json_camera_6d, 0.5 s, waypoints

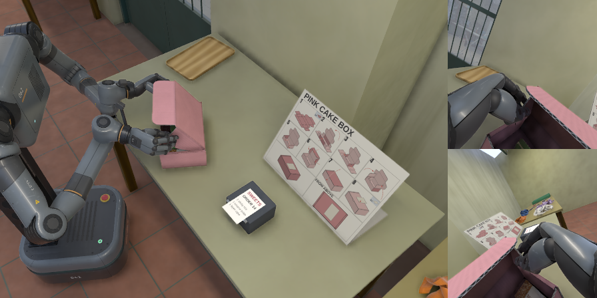R -171 -37 1261, 82 -9 57, 51 58 -64, 1, tips 17 37 123, 24 56 126, 6 52 125, -13 47 120. L -194 -210 1404, 89 43 13, -32 81 -49, 1, tips 18 -37 123, 24 -58 126, 6 -53 124, -13 -49 120. Base. Camera 1107, 0 -63 -77
{"right": {"position": [-0.171, -0.037, 1.261], "rotation": [0.270, -0.810, -0.520, 0.507, 0.579, -0.638], "gripper": 0.001, "thumb": [0.017, 0.037, 0.123], "index": [0.024, 0.056, 0.126], "middle": [0.006, 0.052, 0.125], "ring": [-0.013, 0.047, 0.120]}, "left": {"position": [-0.194, -0.210, 1.404], "rotation": [0.320, -0.394, -0.862, -0.322, 0.810, -0.490], "gripper": 0.001, "thumb": [0.018, -0.037, 0.123], "index": [0.024, -0.058, 0.126], "middle": [0.006, -0.053, 0.124], "ring": [-0.013, -0.049, 0.120]}, "base": [0.000, 0.000, 0.000]}

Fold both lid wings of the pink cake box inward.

{"right": {"position": [-0.184, -0.015, 1.289], "rotation": [0.086, -0.843, -0.530, 0.519, 0.492, -0.699], "gripper": 0.000, "thumb": [0.017, 0.049, 0.119], "index": [0.023, 0.043, 0.122], "middle": [0.006, 0.049, 0.123], "ring": [-0.013, 0.047, 0.119]}, "left": {"position": [-0.207, -0.184, 1.429], "rotation": [0.147, -0.372, -0.916, -0.339, 0.851, -0.400], "gripper": 0.000, "thumb": [0.018, -0.049, 0.119], "index": [0.023, -0.046, 0.122], "middle": [0.006, -0.050, 0.122], "ring": [-0.013, -0.049, 0.119]}, "base": [0.000, 0.000, 0.000]}
